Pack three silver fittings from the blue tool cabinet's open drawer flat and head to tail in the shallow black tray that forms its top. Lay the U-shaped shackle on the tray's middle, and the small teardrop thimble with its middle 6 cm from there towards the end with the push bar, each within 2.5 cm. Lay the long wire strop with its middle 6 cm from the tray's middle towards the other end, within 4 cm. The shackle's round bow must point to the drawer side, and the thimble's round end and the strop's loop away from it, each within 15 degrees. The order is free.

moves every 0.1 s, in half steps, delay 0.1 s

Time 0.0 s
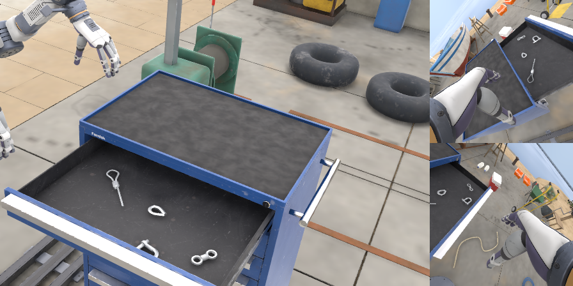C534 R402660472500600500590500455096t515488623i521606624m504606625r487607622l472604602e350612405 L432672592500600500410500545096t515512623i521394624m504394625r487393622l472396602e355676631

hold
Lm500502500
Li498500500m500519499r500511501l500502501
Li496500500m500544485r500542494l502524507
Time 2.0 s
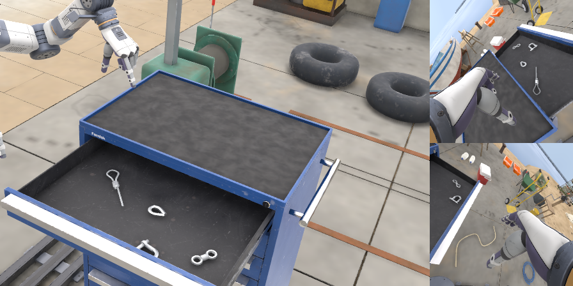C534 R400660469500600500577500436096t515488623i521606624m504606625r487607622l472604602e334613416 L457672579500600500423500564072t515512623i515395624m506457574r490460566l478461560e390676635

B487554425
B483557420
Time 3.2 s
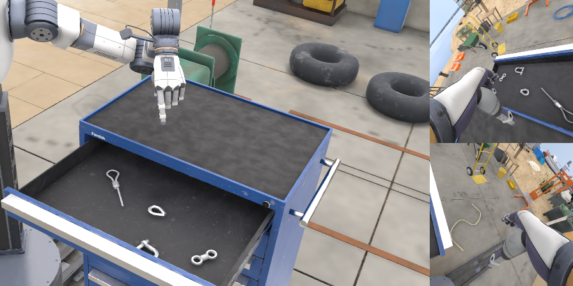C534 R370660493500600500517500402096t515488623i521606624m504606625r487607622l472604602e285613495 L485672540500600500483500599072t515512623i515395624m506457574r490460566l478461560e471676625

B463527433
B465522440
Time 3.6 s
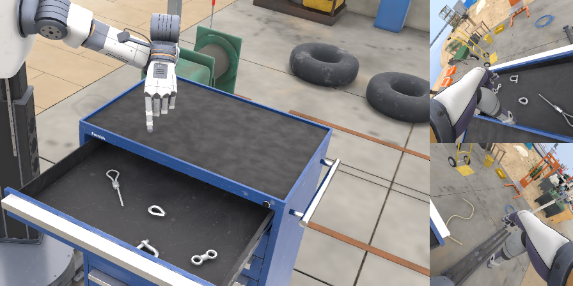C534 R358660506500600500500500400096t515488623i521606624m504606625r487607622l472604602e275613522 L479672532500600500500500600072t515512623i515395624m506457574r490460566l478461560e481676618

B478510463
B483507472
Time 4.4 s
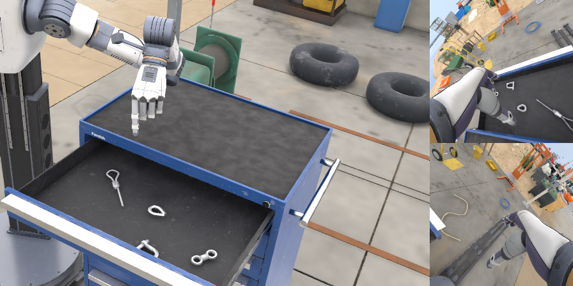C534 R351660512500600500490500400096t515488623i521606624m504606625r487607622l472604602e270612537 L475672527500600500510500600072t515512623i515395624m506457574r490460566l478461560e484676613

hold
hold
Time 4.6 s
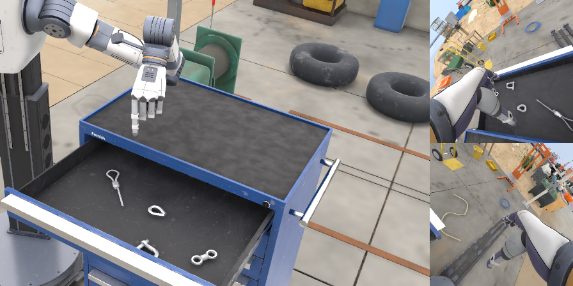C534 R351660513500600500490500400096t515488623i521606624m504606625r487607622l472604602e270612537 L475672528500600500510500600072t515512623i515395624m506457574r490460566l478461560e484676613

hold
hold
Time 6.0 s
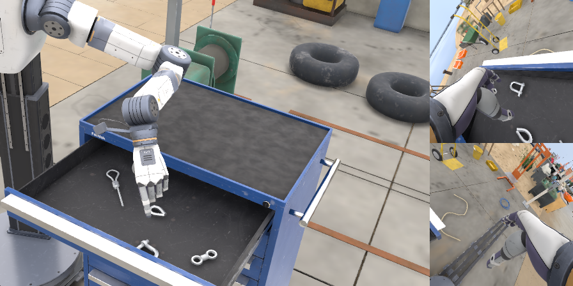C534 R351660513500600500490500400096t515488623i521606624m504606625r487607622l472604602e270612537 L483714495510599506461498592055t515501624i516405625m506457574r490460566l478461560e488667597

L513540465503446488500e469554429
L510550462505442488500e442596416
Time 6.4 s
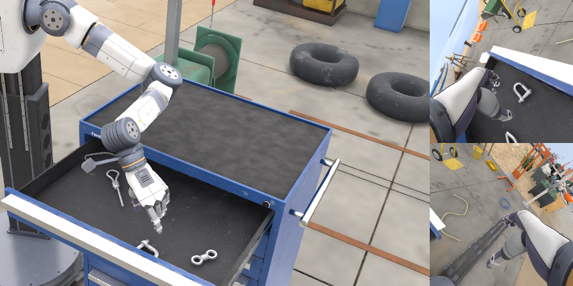C534 R352660513500600500490500400096t515488623i521606624m504606625r487607622l472604602e270612537 L486724488514598515428500570055t515501624i516405625m506457574r490460566l478461560e479681580

L503534468506470494500
L501518486
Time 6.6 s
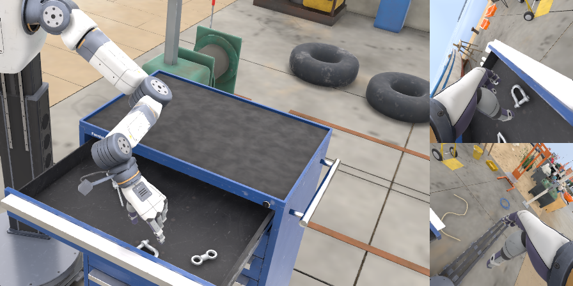C534 R351660512500600500490500400096t515488623i521606624m504606625r487607622l472604602e270612537 L486728484514597518421500561055t515501624i516405625m506457574r490460566l478461560e474685573

L500506498502494498500
hold
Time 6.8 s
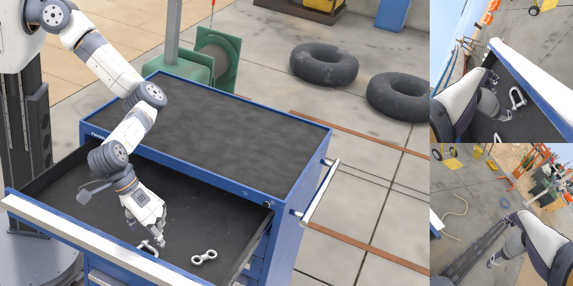C534 R351660513500600500490500400096t515488623i521606624m504606625r487607622l472604602e270612537 L486728484514597519419500559055t515501624i516405625m506457574r490460566l478461560e473686572

L500502502500500500500
hold
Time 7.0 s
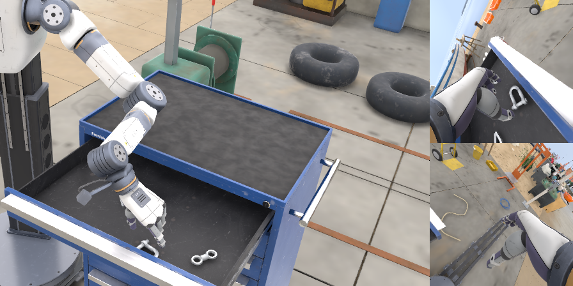C534 R351660513500600500490500400096t515488623i521606624m504606625r487607622l472604602e270612537 L486728484514597519419500559055t515501624i516405625m506457574r490460566l478461560e473686572

hold
L502512502488500508500
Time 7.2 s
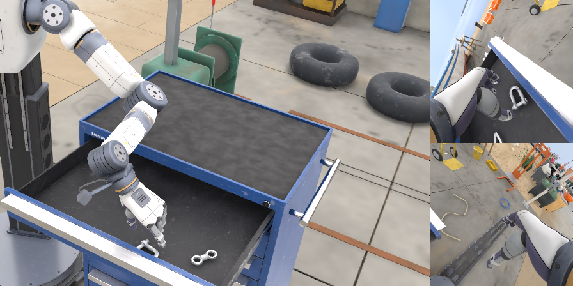C534 R351660513500600500490500400096t515488623i521606624m504606625r487607622l472604602e270612537 L486728484514597519419500559055t515501624i516405625m506457574r490460566l478461560e473686572

L506530504473500521500
L506546508469500523500
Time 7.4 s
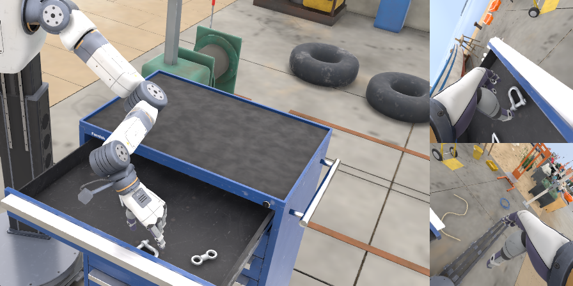C534 R351660512500600500490500400096t515488623i521606624m504606625r487607622l472604602e270613537 L486731484508599511419500559055t515501624i516405625m506457574r490460566l478461560e474687576

L506552506477500517500
L502548502486500509500
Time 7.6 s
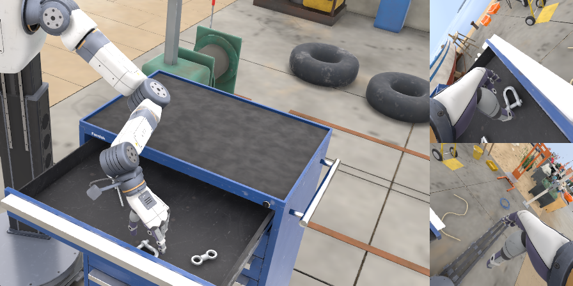C534 R352660513500600500490500400096t515488623i521606624m504606625r487607622l472604602e270613537 L487736485501600502419500559055t515501624i516405625m506457574r490460566l478461560e475688581

L500538498t500498500i500503500
L498524498t500494500i500507500
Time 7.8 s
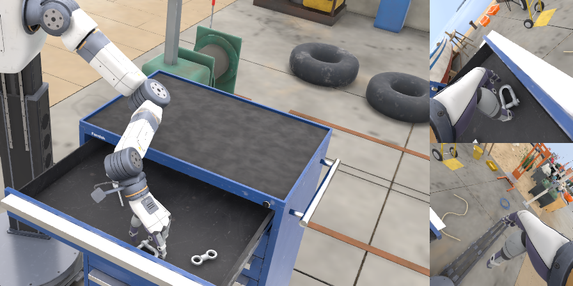C534 R351660513500600500490500400096t515488623i521606624m504606625r487607622l472604602e270613537 L487740484500600500419500559054t515501624i516406625m506457574r490460566l478461560e474690583

L500516500
Lt500495500i500507500
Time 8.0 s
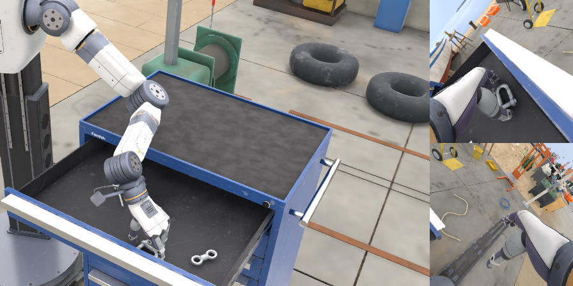C534 R351660513500600500490500400096t515488623i521606624m504606625r487607622l472604602e270612537 L487742484500600500419500559048t515497624i516411625m506457574r490460566l478461560e473691583

Lt500495500i500507500
Lt500495500i500506500
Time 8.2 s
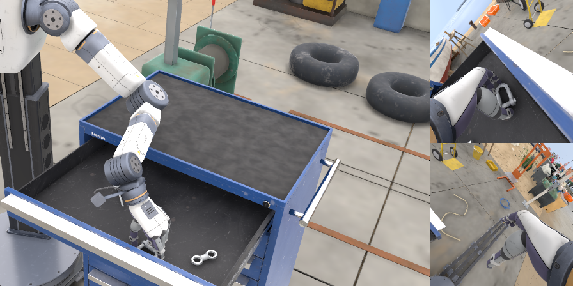C534 R351660513500600500490500400096t515488623i521606624m504606625r487607622l472604602e270612537 L487742484500600500419500559044t515495624i516415625m506457574r490460566l478461560e473691583

Lt500498500i500502500
Lt500490500i500510500m500500499r500500499l501500499
Lt501482499i501518499m500500497r500500497l501500497
Lt501476498i501523497
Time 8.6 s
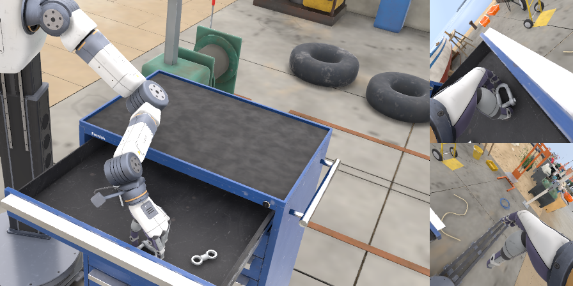C534 R351660513500600500490500400096t515488623i521606624m504606625r487607622l472604602e270612537 L487742484500600500419500559043t515494624i515416625m506457574r490459565l479461559e473691583

Lm500500497r500500497e506492498
L498500500t501476498i502523497m500500497r500500497l501500497e518472495
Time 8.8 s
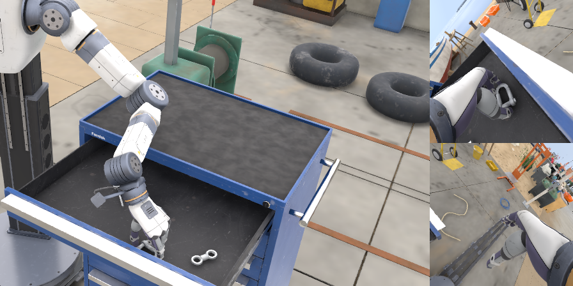C534 R351660513500600500490500400096t515488623i521606624m504606625r487607622l472604602e270613537 L487742484500600500419500559042t515493624i515417625m506457571r490460563l479461557e474690583

Lm500500497e530454493
Lm500500497r500500497e534444491
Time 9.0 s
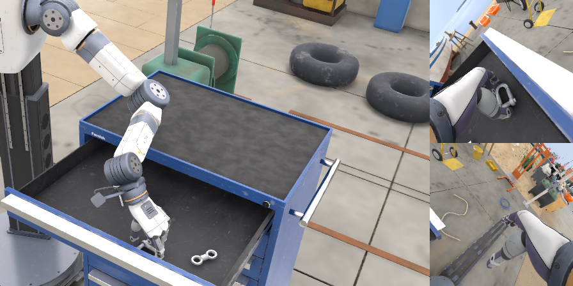C534 R351660513500600500490500400096t515488623i521606624m504606625r487607622l472604602e270612537 L487742484500600500419500559042t515493624i515417625m506456570r490460561l479461556e476686582

Lm501500497r500499497l500500498e530446489
Le525444487
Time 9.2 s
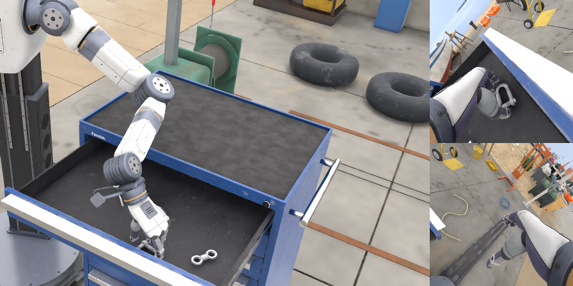C534 R351660513500600500490500400096t515488623i521606624m504606625r487607622l472604602e270613537 L487742484500600500419500559042t515493624i515417625m506456568r490460560l479461555e480680581

Lm500500497r500499497l500500498e519450485
Le515456485
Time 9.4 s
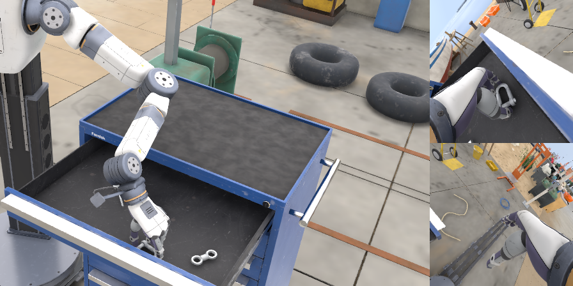C534 R351660513500600500490500400096t515488623i521606624m504606625r487607622l472604602e270612537 L487742484500600500419500559042t515493624i515417625m507456566r490459558l479461553e482675579

Le513460485
Lm500499498r500499499l500499499e511462486
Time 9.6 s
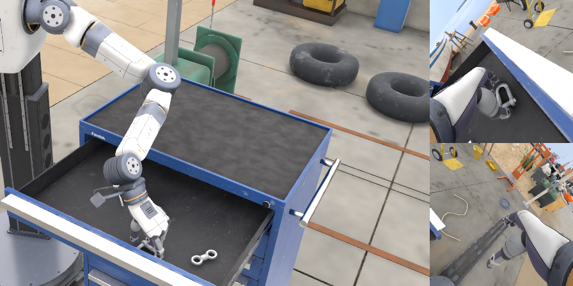C534 R351660513500600500490500400096t515488623i521606624m504606625r487607622l472604602e270613537 L487742484500600500419500559042t515493624i515417625m506456565r490459557l479461552e483671578

Le509462488
Le505468484
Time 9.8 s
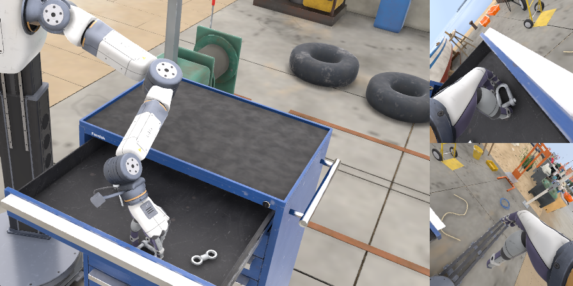C534 R351660513500600500490500400096t515488623i521606624m504606625r487607622l472604602e270613537 L487742484500600500419500559042t515493624i515417625m506456564r490458557l479460552e484667577

Lr499499499l500499499e503474486
L502500500
